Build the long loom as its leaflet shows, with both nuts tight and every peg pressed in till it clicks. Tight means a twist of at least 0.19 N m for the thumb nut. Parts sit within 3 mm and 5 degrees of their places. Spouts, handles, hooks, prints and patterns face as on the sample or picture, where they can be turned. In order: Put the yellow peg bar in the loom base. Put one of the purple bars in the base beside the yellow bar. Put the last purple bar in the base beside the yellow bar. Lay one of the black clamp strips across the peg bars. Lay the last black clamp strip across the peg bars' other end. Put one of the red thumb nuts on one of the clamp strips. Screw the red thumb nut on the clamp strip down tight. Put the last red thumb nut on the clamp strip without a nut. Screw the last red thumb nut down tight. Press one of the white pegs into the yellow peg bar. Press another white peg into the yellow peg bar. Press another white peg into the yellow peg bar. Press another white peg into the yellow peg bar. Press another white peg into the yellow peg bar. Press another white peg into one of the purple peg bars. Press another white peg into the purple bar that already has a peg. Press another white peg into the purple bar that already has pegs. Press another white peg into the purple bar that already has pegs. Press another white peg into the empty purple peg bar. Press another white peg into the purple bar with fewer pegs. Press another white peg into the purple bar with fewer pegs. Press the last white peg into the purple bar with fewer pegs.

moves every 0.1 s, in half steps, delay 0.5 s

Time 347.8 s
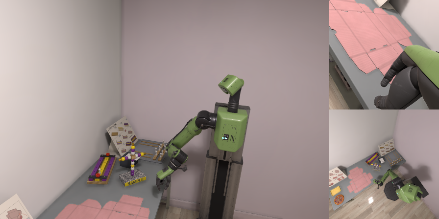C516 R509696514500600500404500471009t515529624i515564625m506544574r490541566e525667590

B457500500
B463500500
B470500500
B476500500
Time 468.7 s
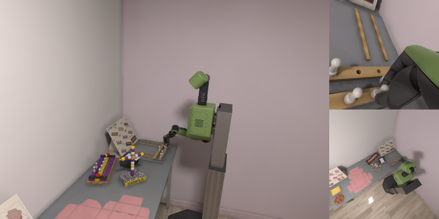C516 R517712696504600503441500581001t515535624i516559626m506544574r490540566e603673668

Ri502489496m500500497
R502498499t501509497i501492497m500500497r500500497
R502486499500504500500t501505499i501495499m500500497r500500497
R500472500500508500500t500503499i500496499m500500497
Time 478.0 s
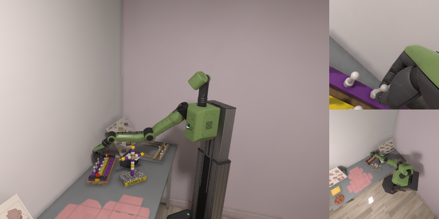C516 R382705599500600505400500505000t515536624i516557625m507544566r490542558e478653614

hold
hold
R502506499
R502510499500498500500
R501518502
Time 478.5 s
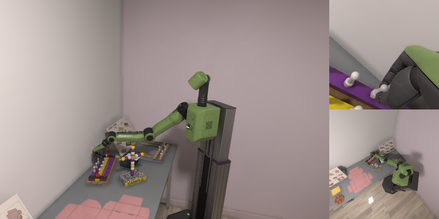C516 R382705599500600505400500505000t515536624i516557625m507544566r490542558e478653614

R501526502t501505499i501494499r500500501
R501536502501498497500t500506498i501493498r500501500
R502542503t500507498i501492497m500500499r500501499
R506548506501498497500t501508498i502491497m500500498r500501498
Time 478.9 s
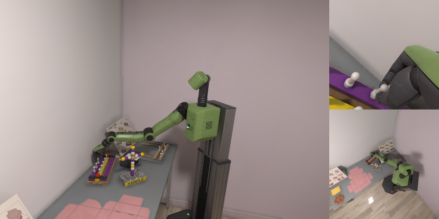C516 R382705599500600505400500504000t515536624i516557625m507544566r490542558e478653614

R508552505t501509498i502490497m500500497r500500498
R509552506i502490497
Rr500500499
hold
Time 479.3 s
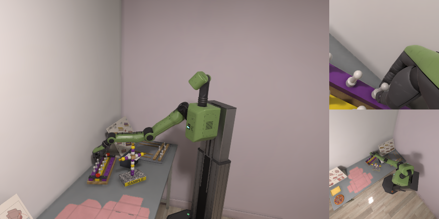C516 R381707599499600505400499503000t515537624i516556625m507544566r490542559e477652613

hold
R509554506
R507558507
R508560509
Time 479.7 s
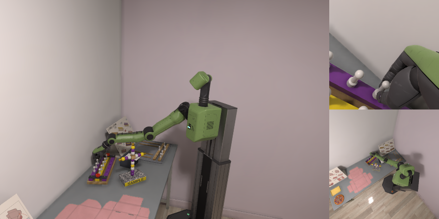C516 R381708599497600504400497502000t515538623i516557625m507545564r490543557e476651613

R510562508
hold
hold
R507538507
R508518505502502492500t502506498i501492497
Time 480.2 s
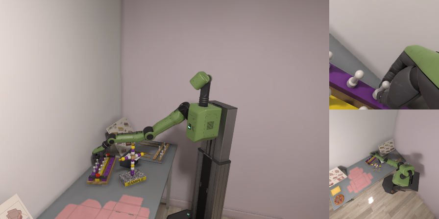C516 R381708599497600504400497502000t514538623i517556625m507544563r490543556e476651613

R505510504501502494500t500502499i500497499
R507508503t499499500i500501500
R507506503t499498500i500502500
Rt499496500i500502500
Rt500495500i500503500
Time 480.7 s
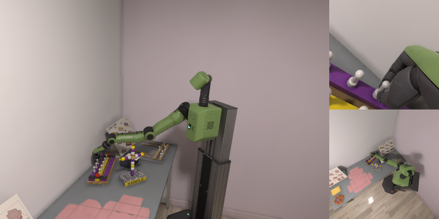C516 R381708599498600505400498502000t514539623i516557625m507544563r490543556e476652613

Rt500497500
Rt500499500
Ri500502500
R500498500497506499500
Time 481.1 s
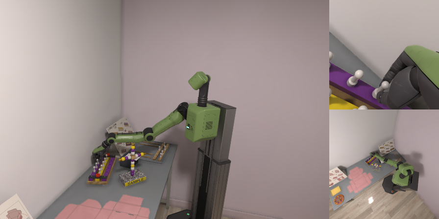C516 R382707599500600505400499503000t514537623i516559625m507544563r490543556e477653614

R499490503491514501500
R498486504491514501500i499501500
R500492500496508500500t501498501i499501500m500499505r500498504
R499496498t501497501i499501500m500499503r500499505
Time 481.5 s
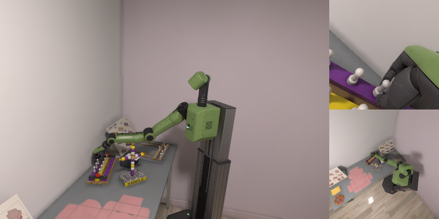C516 R382708599500600505400500503004t514533623i516561625m507544563r490543556e478653614

Rt501497501m500499507r500499505
Ri500501500m500500504r500499506
R499504498
R495508496500498500500t500499500m500500502r500499504
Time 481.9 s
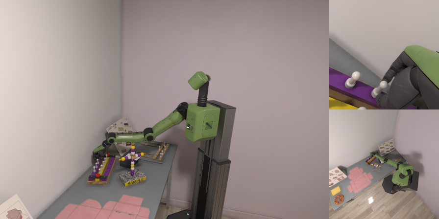C516 R382707599500600501401500510005t514533623i516563625m507544563r490543556e478654614

R497508495t500504500i500496500m499500504
R498504497
Ri500496500
Rt500504500i500495500m500501501
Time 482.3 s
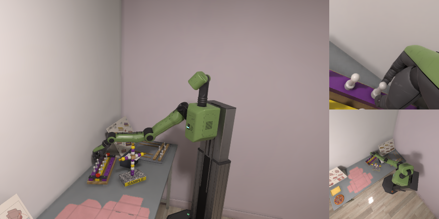C516 R382706599500600500401500511008t515531624i515564625m507543569r490541562e478653614

Rt500504500
Rt500499500i500495500
Rt500499500i500495500
hold
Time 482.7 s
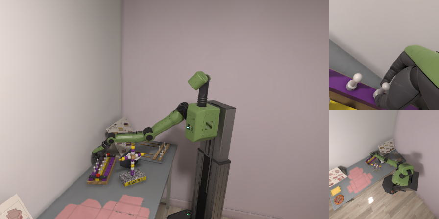C516 R381708599500600500401500510005t515533624i516562625m506543573r490540566e477652613

Rt501506498i501496498
Rt501512497i501493497m500500497r500500497
Rt501514496i502490495
Rm500500497r500500497
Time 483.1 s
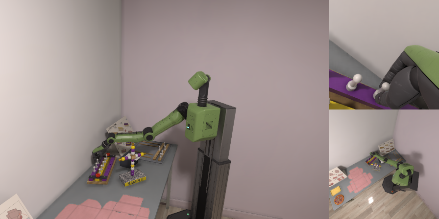C516 R381708598500600500401500510001t515534625i516557626m506544574r490540566e477652613

Ri502489496m500500497r500500497
R500500500m500500497r500500497
Rm500500497r500500497
hold
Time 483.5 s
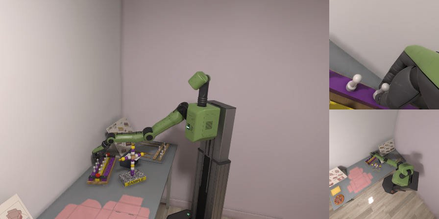C516 R381708599500600500401500510000t515534624i516555625m506544574r490540566e477652613

Rm500500497r500501497
hold
hold
Rm500500497r500501498
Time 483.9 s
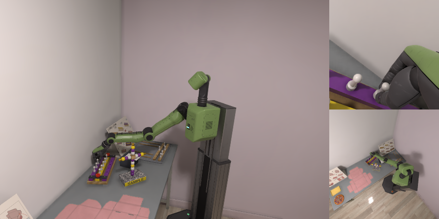C516 R381708599500600500401500510000t515535624i516555625m506544569r490540561e477652613

R501500502
R502500503
R505498504m500501498r500502499
hold
Rt501509497i501491497
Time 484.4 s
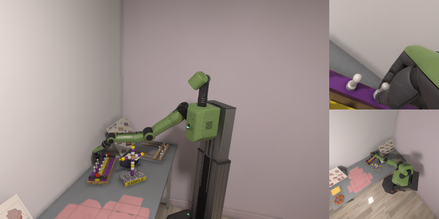C516 R381708599500600500401500511000t515535624i516555625m506544566r490541558e477652613

R500500500t501506498i501495498m500500501r500500501
Rt501505499i501496499m500499502r500499502
Rm500499503r500499503
R500502500m500499503r500499502
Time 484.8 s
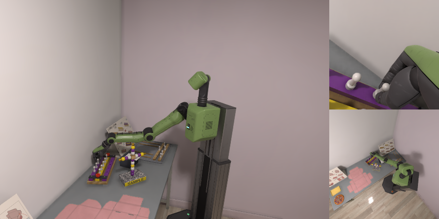C516 R382707599500600500401500511000t515536624i516555625m506545563r490542556e478653614

R500508500i500495498r500499502
R500514500
R503520501t500506498i500494498
R504526502t501508498i501493498m500500499r500500499
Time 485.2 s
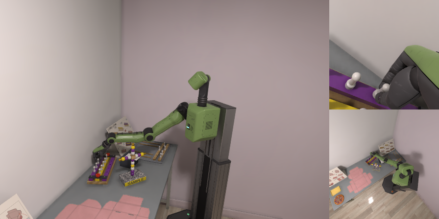C516 R382707599500600500401500511000t515535624i517556625m506545563r490543556e478653614

R502534503t501509497i501492497r500501498
R503540505501498497500t501510497i501491497m500501498
R503546505t502511497i502491497m500501498r500501498
R504546507t502512497i502490497m500501498
